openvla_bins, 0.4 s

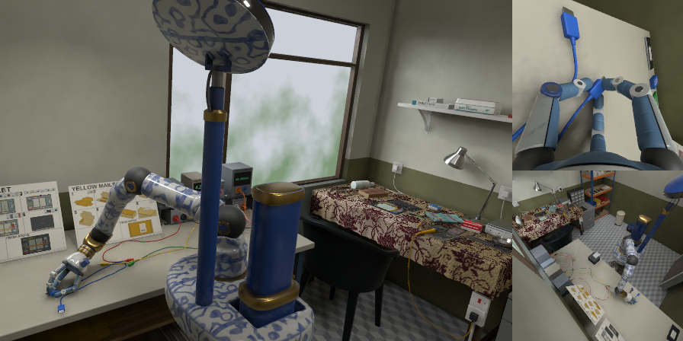R -695 416 1308, -43 70 -57, -86 -51 3, 19, tips 0 -17 145, 13 8 144, -15 11 145. Base. Camera 818, 9 -96 -26

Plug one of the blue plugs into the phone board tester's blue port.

128 128 128 122 126 130 6 128 129 128 128 129 128 129 126 127 128 128 128
